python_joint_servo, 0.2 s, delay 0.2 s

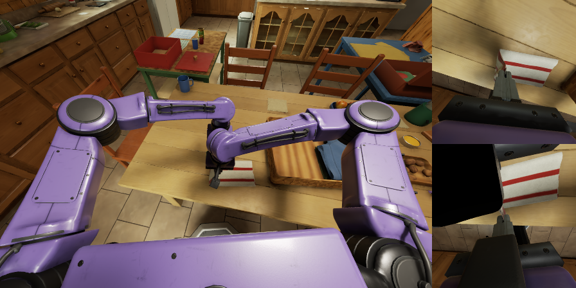R joints 98 30 76 125 -69 -90 127, 361 -27 150, 10 6 -99, -9 -99 -7, 3. L joints 104 6 68 83 -42 -93 -87, 463 -33 149, -9 8 -99, -10 -99 -7, 3. Torso joints 737. Base. Camera 121 -6 682, 57 -3 -82, -6 -100 0
right.servo_j([1.718, 0.528, 1.334, 2.182, -1.199, -1.568, 2.213])
right.gripper.move(0.003)
left.servo_j([1.810, 0.098, 1.189, 1.445, -0.726, -1.628, -1.512])
left.gripper.move(0.003)
torso.move(0.737)
base.move(0.000, 0.000, 0.000)

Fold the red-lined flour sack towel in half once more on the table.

right.servo_j([1.700, 0.536, 1.343, 2.185, -1.206, -1.581, 2.216])
right.gripper.move(0.002)
left.servo_j([1.795, 0.097, 1.201, 1.446, -0.749, -1.634, -1.498])
left.gripper.move(0.001)
torso.move(0.741)
